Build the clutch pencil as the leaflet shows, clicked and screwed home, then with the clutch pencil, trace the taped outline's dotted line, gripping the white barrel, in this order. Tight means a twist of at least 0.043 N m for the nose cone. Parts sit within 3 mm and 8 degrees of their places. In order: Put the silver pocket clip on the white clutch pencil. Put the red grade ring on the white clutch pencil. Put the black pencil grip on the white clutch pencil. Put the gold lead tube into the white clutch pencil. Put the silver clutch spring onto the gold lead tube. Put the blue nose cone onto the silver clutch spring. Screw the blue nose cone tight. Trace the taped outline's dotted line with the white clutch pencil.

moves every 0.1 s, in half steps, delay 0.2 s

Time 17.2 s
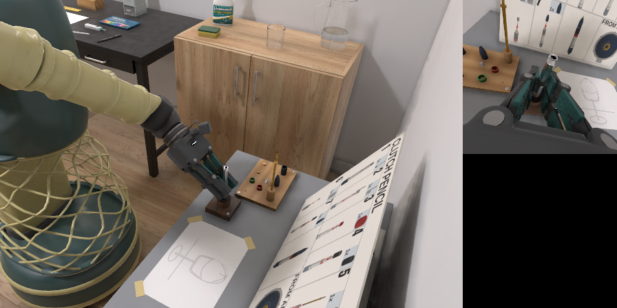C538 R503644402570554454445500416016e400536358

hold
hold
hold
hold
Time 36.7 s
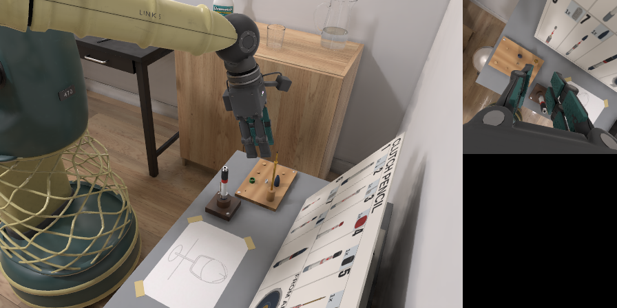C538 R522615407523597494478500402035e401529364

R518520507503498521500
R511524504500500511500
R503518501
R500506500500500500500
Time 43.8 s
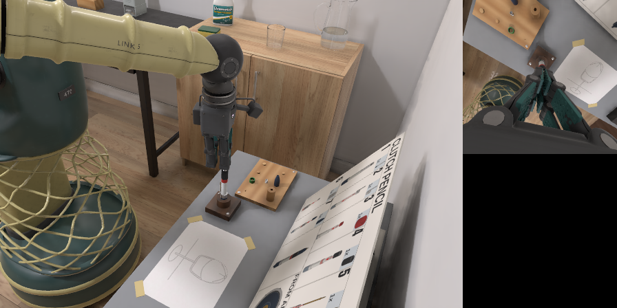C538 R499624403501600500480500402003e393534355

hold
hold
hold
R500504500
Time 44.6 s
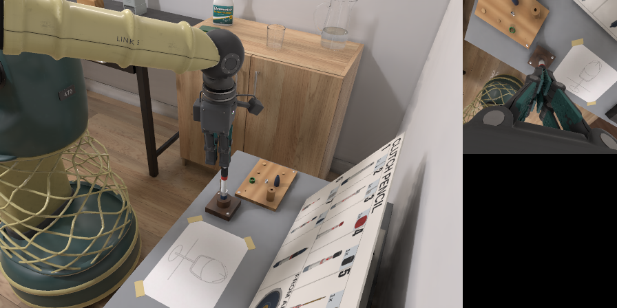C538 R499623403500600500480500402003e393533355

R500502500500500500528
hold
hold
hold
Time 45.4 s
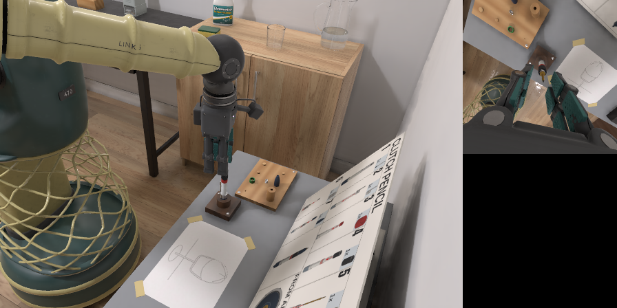C538 R499625402500600500480500402034e393533355

hold
R499482503
R499462503
R501434502
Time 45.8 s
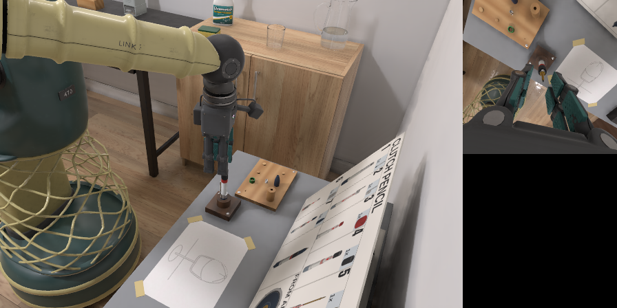C538 R499624402500600500480500402034e393533355

R501418502499500498500e482478508
R507428506499500492500
R517452508496500486500
R529486516495502478500
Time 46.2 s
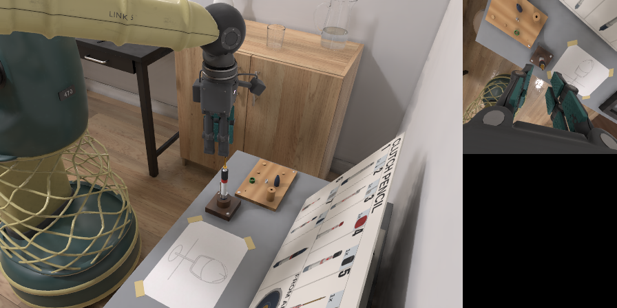C538 R499610403501600500480500402034e390529356

R536512523493502470500
R539526524491502465500
R540528526492502462500
R541530528492502462500e505490511
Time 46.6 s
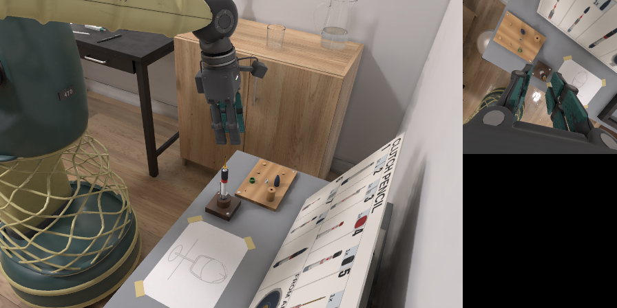C538 R507609407523597494479499402034e388525359

R540532526492502462500e510488518
R538534527490502463500e516484526
R536534528490502463500e523482532
R537536530491502465500
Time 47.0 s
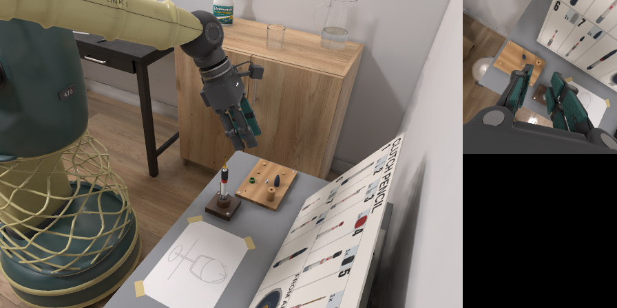C538 R515615412545589489477500403034e389523361

R538538527493502464500
R538544527491502465500e547524512
R536552528491502465500e557552495
R533570525492500466500e565574485
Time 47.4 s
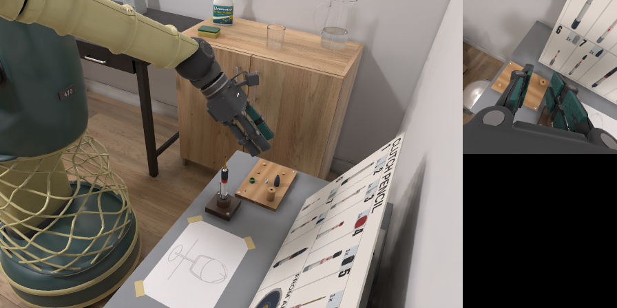C538 R523622417566573483475500403034e396520369

R527582521492500473500e568586481
R517570514496500482500e553570486
R505550507498500490500e531546491
R499524503
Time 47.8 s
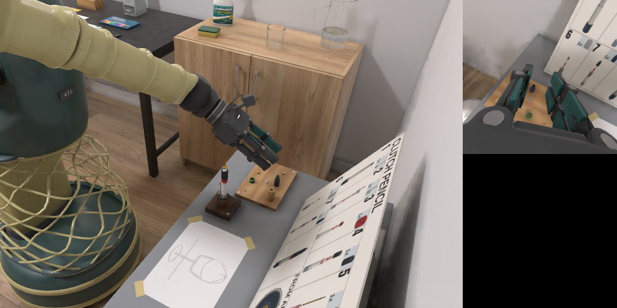C538 R530637422580556478474500403034e409534367

hold
hold
hold
R498510501501500502484
R500522500
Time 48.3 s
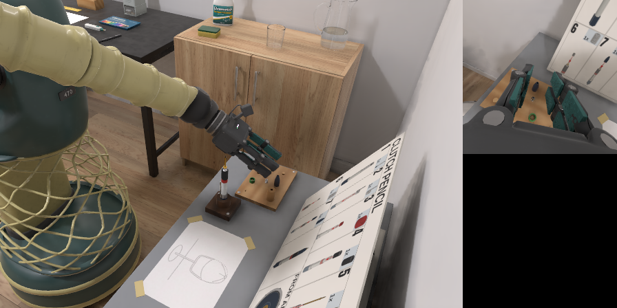C538 R530641423581554478474500403034e413540366

R501534502
R501538502
R498532501
R498520501e508520494
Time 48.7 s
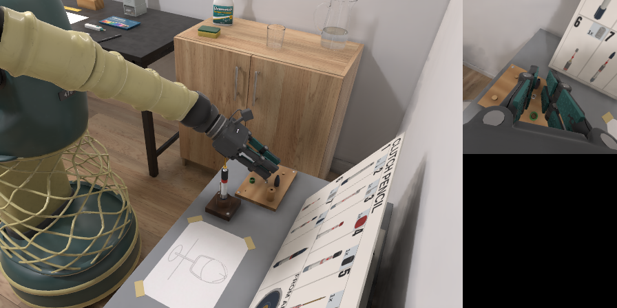C538 R530646423581555478474500403018e415542366

R500508500
hold
hold
R499500503500500500482
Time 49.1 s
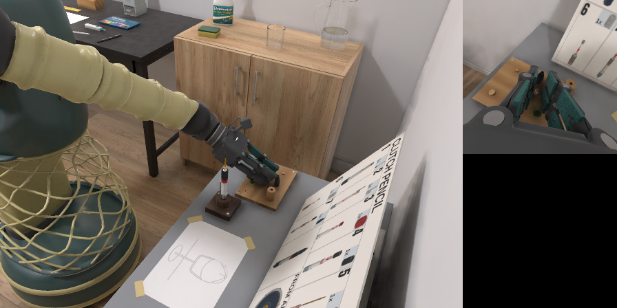C538 R530650423581555478474500403018e417546365

hold
R500500500
hold
hold
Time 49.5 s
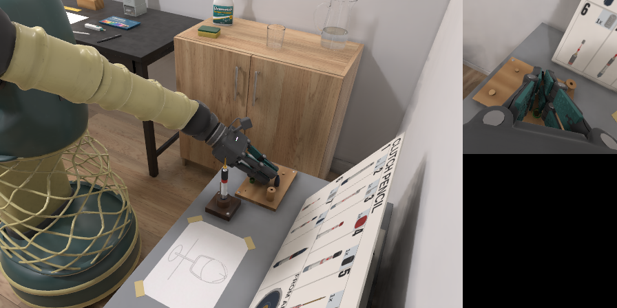C538 R530650423581555478474500403007e417546365

hold
R500488500
R498474501
R490450493
R482432484e454456490
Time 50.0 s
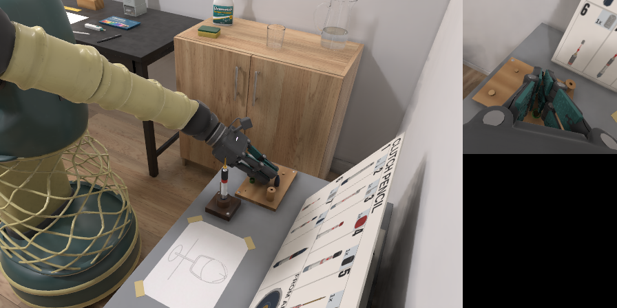C538 R530650423581555478474500403007e417545365

R468426472e437454480
R460426463e423452475
R454426459e417454475
R454424459e413454477
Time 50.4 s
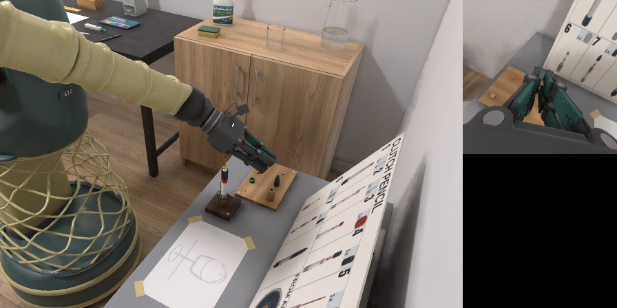C538 R526637419581554478474500403007e407536363

R454426459
R456428458
R462434462
R467448471e435478487
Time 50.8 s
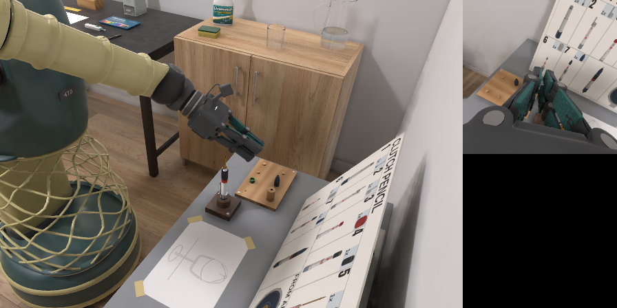C538 R516621410581554478474500403007e389527358

R479472481e460492489
R491494489
R498502496
R500502500
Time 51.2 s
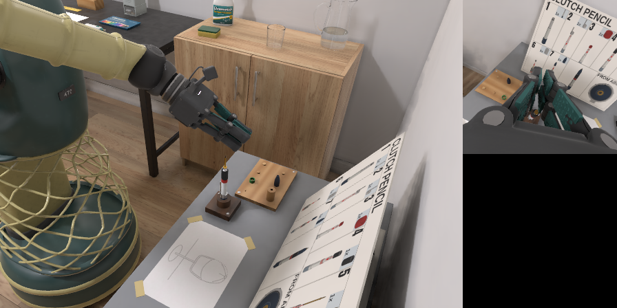C538 R509610403581555478474500403007e375522355

hold
hold
R488502499
R475502498
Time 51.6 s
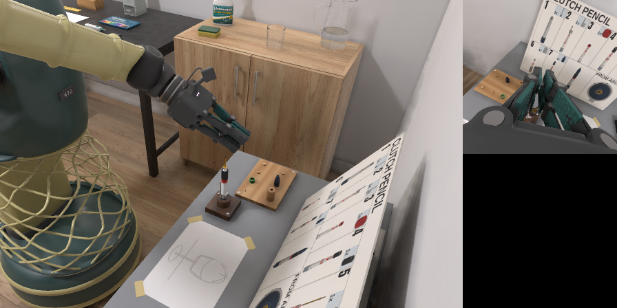C538 R509610403581555478474500403007e374522355

R470506496
R476510495
R488516499
R496516502500502500500
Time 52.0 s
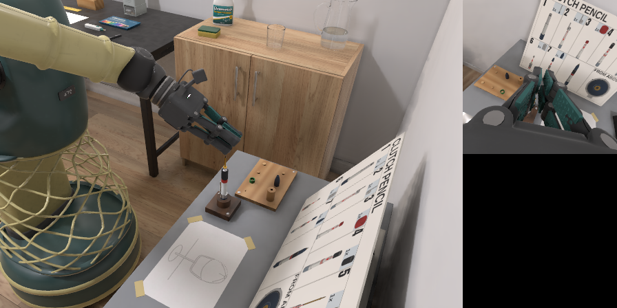C538 R504611402581554478474500403007e371522353

R501516502
R501514502
R500508500
hold
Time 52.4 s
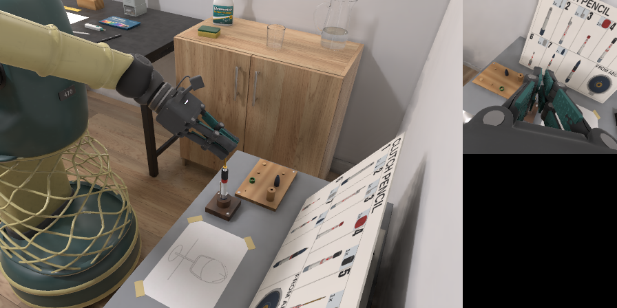C538 R503615402581555477473500404007e372524352

hold
hold
R500512500
R500524500
R500526500
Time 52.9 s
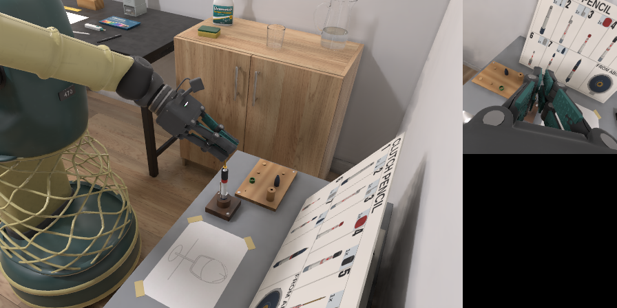C538 R503615402581555477473500404007e372524351

R501520502e510520487
Re504514489
R500502500500500500527
hold
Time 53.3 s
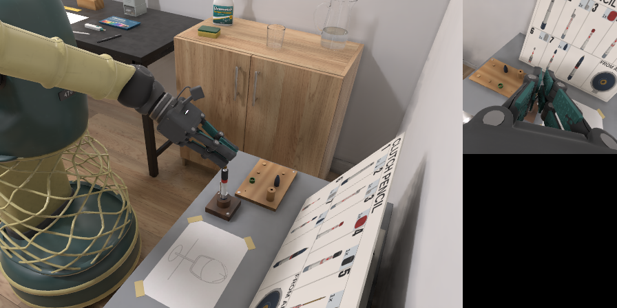C538 R503620402581554477473500404007e374528350

hold
hold
hold
hold
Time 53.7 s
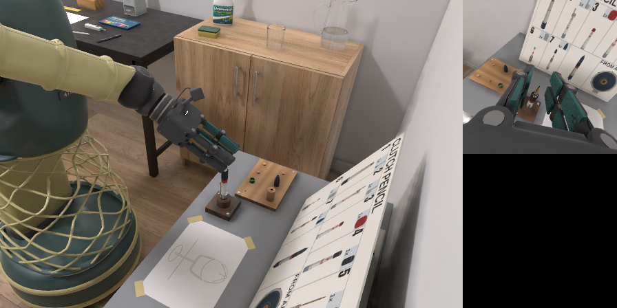C538 R503620402581554477473500404034e375528349

R501484502
R501466502
R504448505501498502500
R511444506501498508500
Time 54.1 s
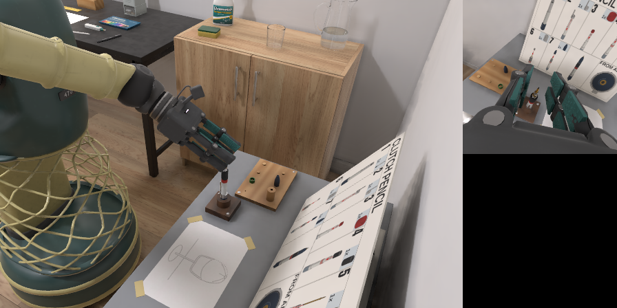C538 R503618402581554477473500404034e374528350

R525470511504498520500
R537502519508496527500e536454558
R545526524510496533500e556468558
R545538524509496535500e567484554
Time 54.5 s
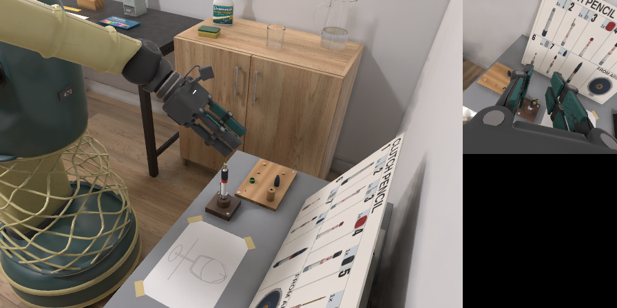C538 R506610404575563480475500403034e372518357

R545540524509494535500e574504540
R546540526509494535500e576524519
R545540524507496536500e579544507
R544542525507496536500
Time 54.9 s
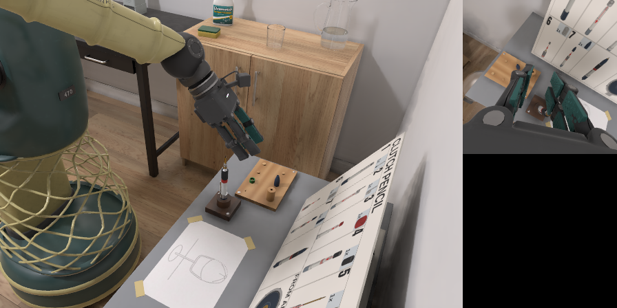C538 R516618409557581487478500402034e385514368

R542542525507494536500
R542540525507494536500
R544540525507496536500
R544540525506496534500
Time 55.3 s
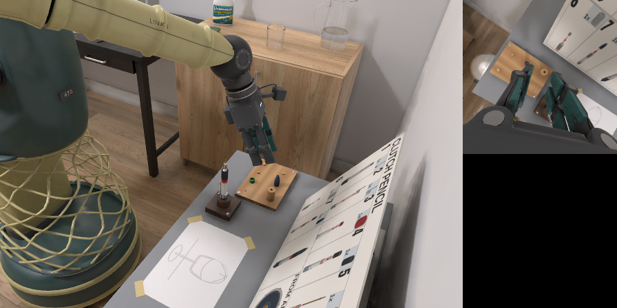C538 R526627414533594494482499402034e403525370

R539546524506496533500
R534550522505496531500
R523548514503496521500
R512540508501498508500
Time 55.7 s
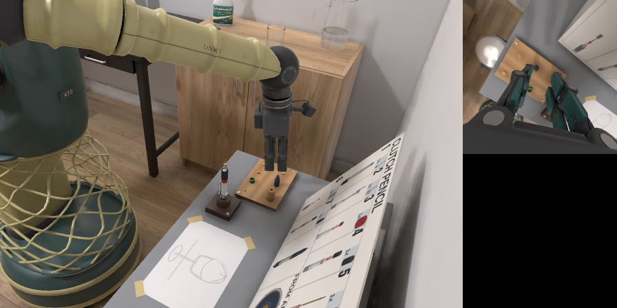C538 R534637419507600499485500401034e422538377

R501522502501500502500
R500506500
hold
hold
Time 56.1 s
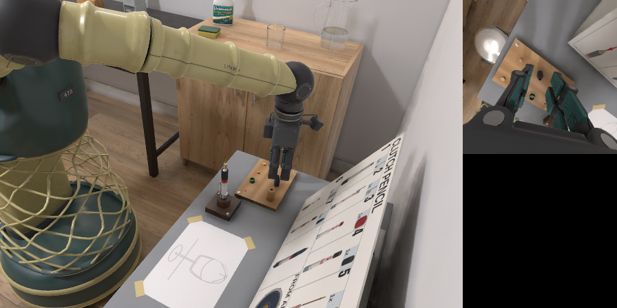C538 R537644421500600500487500401034e430546381

R500508500500500500490
R500520500e504512494
R500534500e506518493
R498540501e507518497
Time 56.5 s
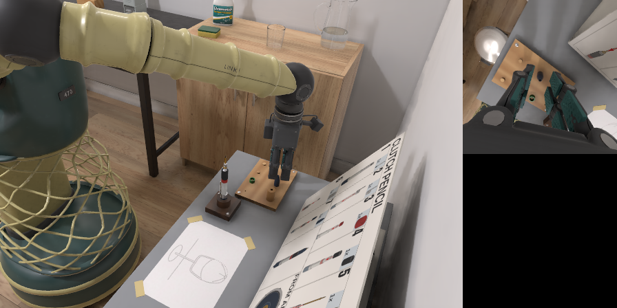C538 R537645421500600500487500401024e430546381

R498532501e506514499
R500520500e504508498
Re502504499
hold
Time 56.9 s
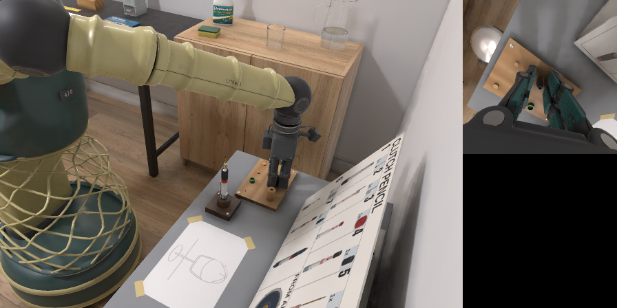C538 R537652421500600500487500401024e432550380

R498500501499500498476
hold
R500500500
hold
